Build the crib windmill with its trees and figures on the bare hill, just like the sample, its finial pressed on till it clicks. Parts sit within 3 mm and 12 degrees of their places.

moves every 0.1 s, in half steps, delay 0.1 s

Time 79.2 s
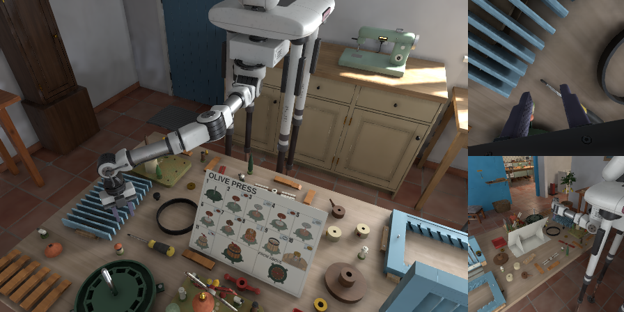C540 R402719423506599489586501551039e477646465

B532490500
B521493500
B509496500
hold
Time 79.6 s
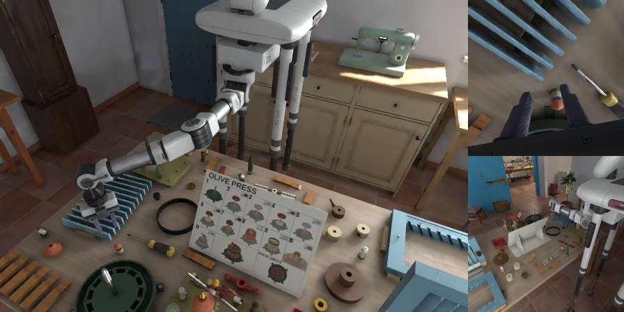C540 R393720413506599489586501551039e470646458

hold
hold
hold
hold
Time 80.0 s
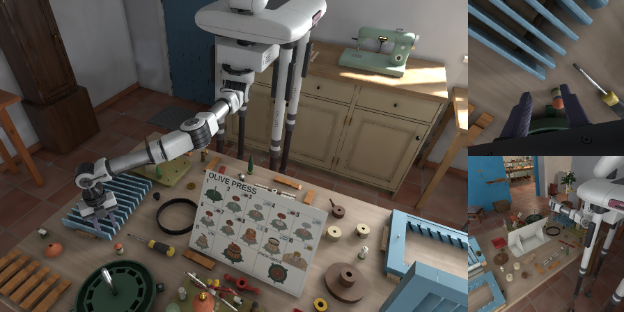C540 R393719414506599489586501551039e471646458

hold
R513500487504498502500
R528504471508496505500
R542510454513494507500
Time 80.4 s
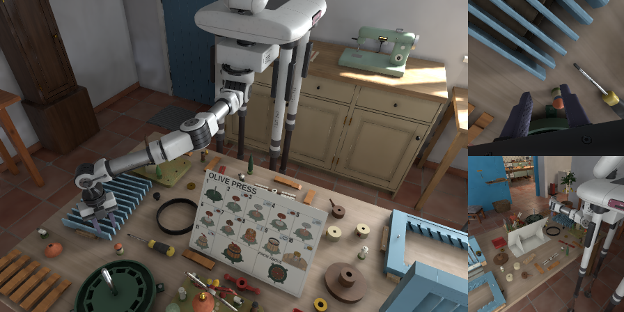C540 R395719412505599491586501552039e472647458

R546514452515494509500
R537524461511494507500
R524528476506496503500
R507520491
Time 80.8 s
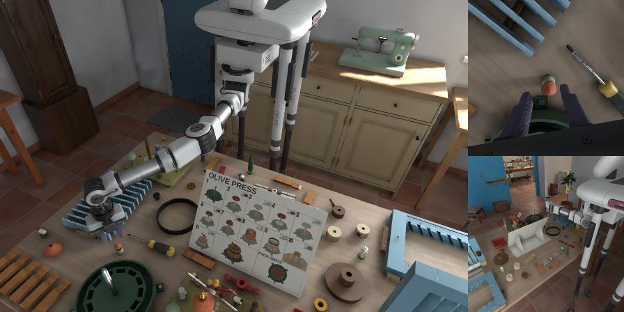C540 R403723404500600499583501555039e475652456

hold
hold
hold
R502518500
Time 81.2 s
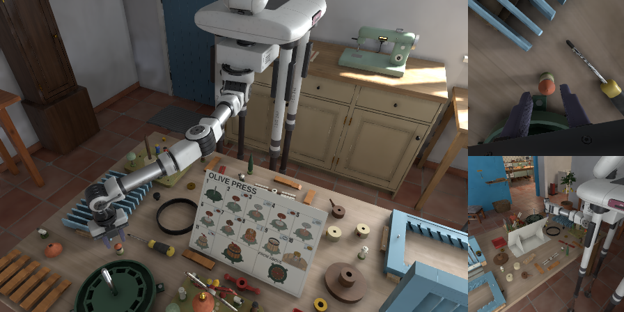C540 R403724403500600500583500556039e475652457

R504538500
R502556502
R500558500
R500550500
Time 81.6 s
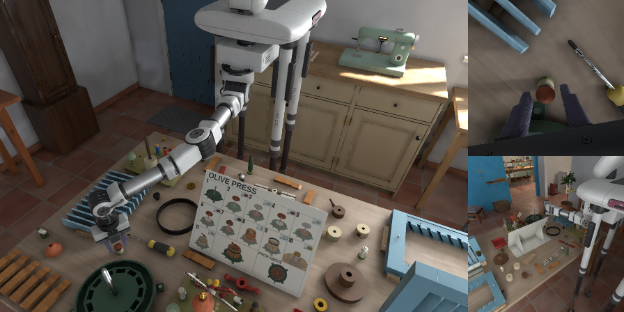C540 R404734403500600500583500555039e474657457

R502536500
R500518500
hold
hold
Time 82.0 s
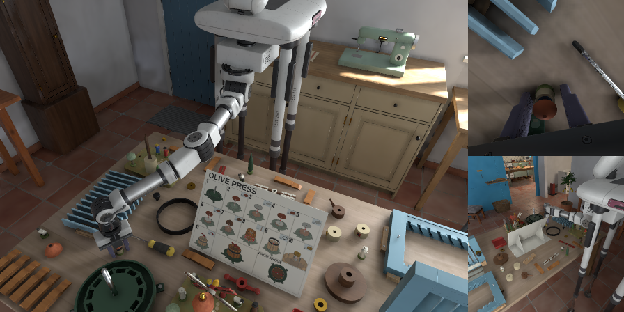C540 R404739403500600500583500555039e472660458

R500500500500500500483
hold
hold
hold
hold
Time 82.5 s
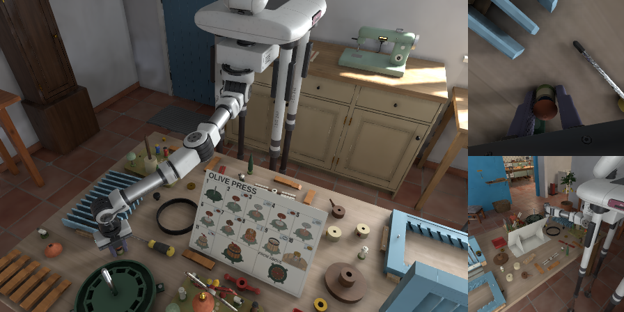C540 R404739403500600500583500555025e472660458

hold
R500470502
R503434506500502502500
R509398515500506502500
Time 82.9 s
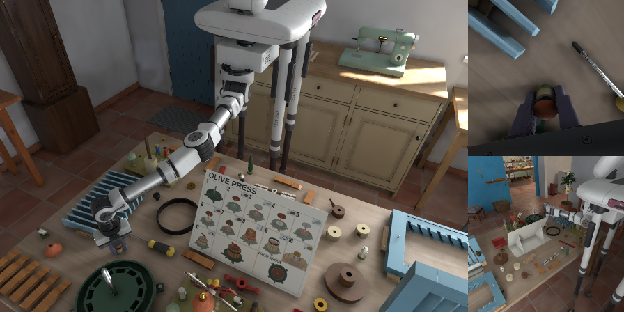C540 R404733404500600500583500555025e475656457

R517382531500510500500
R525382554500516500500
R535394575500522500500
R546416594502530500500
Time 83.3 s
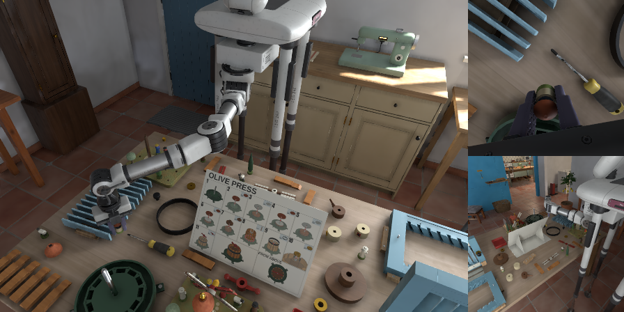C540 R408710413499600499589501546025e490642452

R551436606502534498500
R552460612502534498500
R549476606502532500500
R540490585502526500500
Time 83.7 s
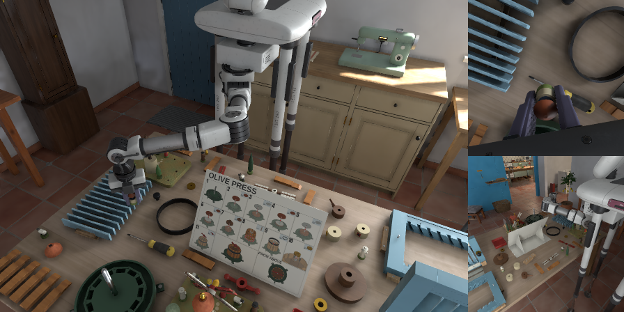C540 R418701435500600499597501525025e507633452

R530496566502520500500
R528502566502520500500
R531502578502524500500
R537500601500532500500
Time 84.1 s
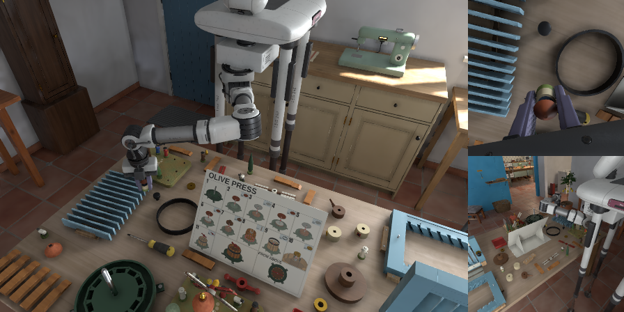C540 R425701449500600500600500510025e515631453

R537498619500536500500
R532500632500540500500
R526500634502540498500
R516500637502542498500
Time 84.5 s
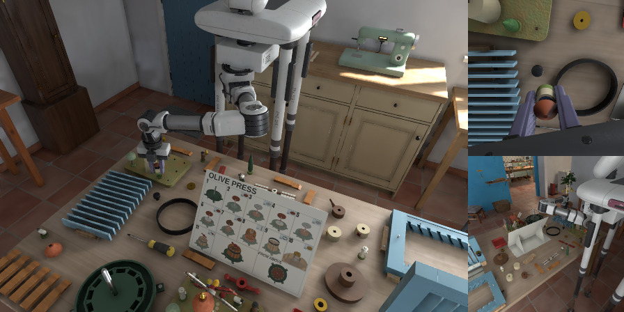C540 R431700475499600499599500483025e518629454

R506500638502540500500
R496500637502540500500
R488500636500540500500
R478500634500540500500
